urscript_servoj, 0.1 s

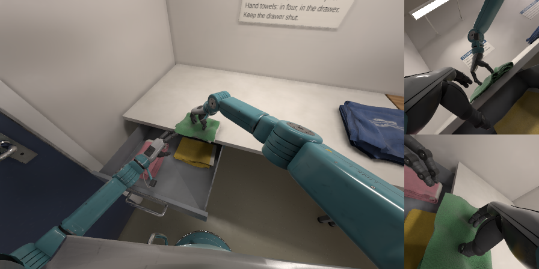R joints 76 -7 -76 34 72 -45 -12, 631 67 847, 1 0 -100, 66 75 0, 53, tips 14 12 124, 21 79 125, 4 80 125. L joints 1 32 -20 101 -19 8 46, 505 182 837, 69 -37 -62, -54 30 -79, 90, tips 15 6 125, 21 -99 125, 4 -99 125. Torso joints 299. Base. Head 5 50. Camera 148 7 1349, 64 6 -77, 9 -100 0
servoj([1.3326, -0.1215, -1.3270, 0.5847, 1.2536, -0.7773, -0.2116]) # right
rq_move(114) # right
set_thumb([0.014, 0.012, 0.124]) # right
set_index([0.021, 0.079, 0.125]) # right
set_middle([0.004, 0.080, 0.125]) # right
servoj([0.0160, 0.5537, -0.3425, 1.7597, -0.3354, 0.1454, 0.7998]) # left
rq_move(16) # left
set_thumb([0.015, 0.006, 0.125]) # left
set_index([0.021, -0.099, 0.125]) # left
set_middle([0.004, -0.099, 0.125]) # left
set_torso([0.299])
set_base([0.000, 0.000, 0.0000])
set_head([0.0876, 0.8741])

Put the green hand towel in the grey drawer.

servoj([1.3306, -0.0854, -1.3825, 0.6634, 1.2636, -0.7658, -0.1600]) # right
rq_move(117) # right
set_thumb([0.015, 0.012, 0.125]) # right
set_index([0.021, 0.078, 0.125]) # right
servoj([0.0165, 0.5509, -0.3426, 1.7533, -0.3361, 0.1494, 0.7986]) # left
set_middle([0.004, -0.100, 0.125]) # left
set_torso([0.300])
set_base([0.000, 0.000, -0.0004])
